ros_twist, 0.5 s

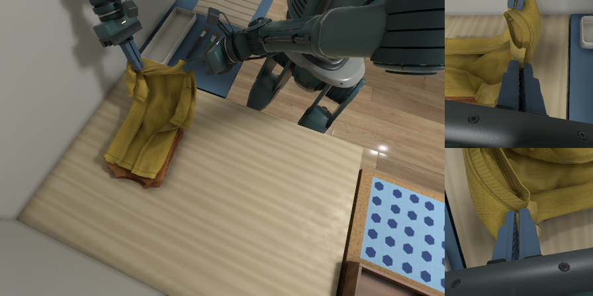R 453 -332 188, 12 46 -88, 89 34 30, 4. L 372 -206 210, 49 -68 -55, -87 -36 -34, 3. Base. Camera 631 146 684, -29 -25 -93, -68 74 1

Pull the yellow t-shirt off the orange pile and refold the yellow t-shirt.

right_twist: {linear: {x: -0.040, y: -0.018, z: -0.034}, angular: {x: -0.16, y: -0.02, z: 0.61}}
right_gripper: {position: 0.000}
left_twist: {linear: {x: -0.047, y: -0.018, z: -0.045}, angular: {x: 0.32, y: -0.27, z: -0.37}}
left_gripper: {position: 0.000}
cmd_vel: {linear: {x: 0.000, y: 0.000}, angular: {z: 0.000}}
